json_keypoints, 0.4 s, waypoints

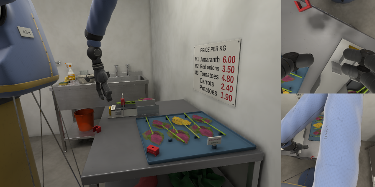R 446 74 141, 13 6 -99, -45 89 0, 49, tips 0 -37 160, 15 35 161, -15 35 161. Base. Camera 614 -782 368, 3 97 -23, 100 -5 -6
{"arm": {"points": [430.8, 66.6, 259.7, 461.8, 42.9, 141.0, 430.6, 104.9, 140.8], "thumb": [0.0, -36.6, 159.8], "index": [15.2, 35.1, 161.2], "middle": [-15.2, 35.4, 161.4]}, "base": [0.0, 0.0, 0.000]}

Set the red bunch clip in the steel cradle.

{"arm": {"points": [381.6, -61.8, 165.6, 428.4, -57.7, 49.8, 374.7, -13.4, 50.6], "thumb": [0.0, -36.6, 159.6], "index": [15.2, 35.3, 161.1], "middle": [-15.2, 35.5, 161.3]}}
